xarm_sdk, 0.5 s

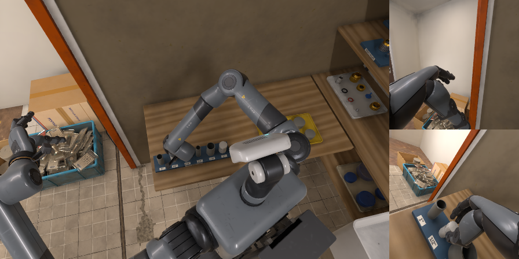R 481 24 83, 0 0 -100, 100 0 0, 30, tips 17 23 123, 26 70 125, 6 70 125, -13 40 66. L 566 372 571, 51 -53 -67, -86 -37 -36, 96, tips 17 13 122, 29 -106 123, 6 -107 125, -18 -107 121. Camera -19 228 1208, 42 -29 -86, -59 -80 -2
right.set_servo_cartesian([481.1, 24.1, 83.3, 179.8, 0.1, 90.3])
right.set_gripper_position(268)
right.move_thumb(16.6, 23.1, 123.4)
right.move_index(25.6, 70.1, 124.5)
right.move_middle(5.6, 69.7, 124.6)
right.move_ring(-13.1, 40.2, 66.1)
left.set_servo_cartesian([566.1, 371.9, 570.8, -152.2, -40.4, -85.5])
left.set_gripper_position(850)
left.move_thumb(16.9, 12.6, 122.0)
left.move_index(29.1, -106.0, 123.5)
left.move_middle(5.6, -106.9, 124.6)
left.move_ring(-18.0, -107.0, 121.0)

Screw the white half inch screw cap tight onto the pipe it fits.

right.set_servo_cartesian([480.0, 22.7, 84.3, 179.6, 0.1, 119.9])
right.move_thumb(16.8, 23.2, 123.4)
right.move_index(25.6, 70.3, 124.5)
right.move_middle(5.6, 69.0, 123.8)
right.move_ring(-13.3, 40.5, 65.8)
left.set_servo_cartesian([566.7, 372.3, 570.8, -152.2, -40.3, -85.5])
